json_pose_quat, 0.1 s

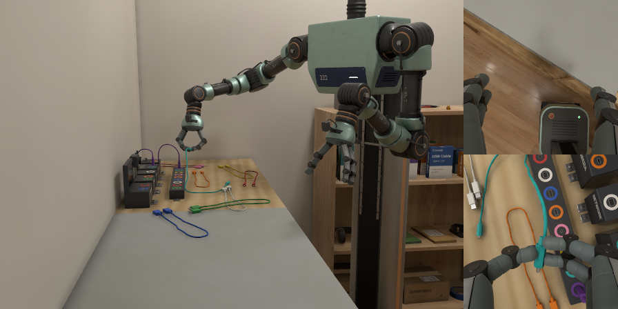R 455 -473 926, 27 28 -92, 74 -67 1, 4, tips 0 -11 128, 12 10 130, -12 9 131. L 415 234 950, 41 0 -91, 0 -100 0, 126, tips 0 75 145, 12 -74 147, -12 -74 147. Base. Camera 1347 1128 1228, -55 -81 -17, -83 56 -1
{"right": {"position": [0.455, -0.473, 0.926], "rotation": [0.076, -0.896, -0.397, -0.187], "gripper": 0.004, "thumb": [0.000, -0.011, 0.128], "index": [0.012, 0.010, 0.130], "middle": [-0.012, 0.009, 0.131]}, "left": {"position": [0.415, 0.234, 0.950], "rotation": [0.001, -0.978, 0.000, -0.209], "gripper": 0.126, "thumb": [0.000, 0.075, 0.145], "index": [0.012, -0.074, 0.147], "middle": [-0.012, -0.074, 0.147]}, "base": [0.000, 0.000, 0.000]}

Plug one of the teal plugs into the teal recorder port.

{"right": {"position": [0.488, -0.511, 0.933], "rotation": [0.048, -0.903, -0.317, -0.287], "gripper": 0.000, "thumb": [0.000, 0.007, 0.115], "index": [0.012, -0.004, 0.120], "middle": [-0.012, -0.009, 0.119]}}
